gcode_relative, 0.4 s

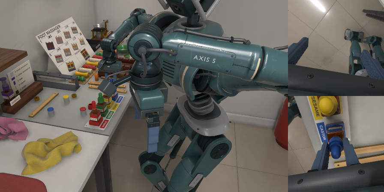R 295 -319 99, 0 0 -100, 90 -44 0, 29. L 305 396 373, 0 0 -100, 0 -100 0, 110. Base. Camera 423 839 753, -21 -82 -53, -97 25 1

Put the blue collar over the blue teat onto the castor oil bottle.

T1 G91 G1 X0.0 Y0.0 Z0.0 A0.0 B0.0 C0.0 S38.7
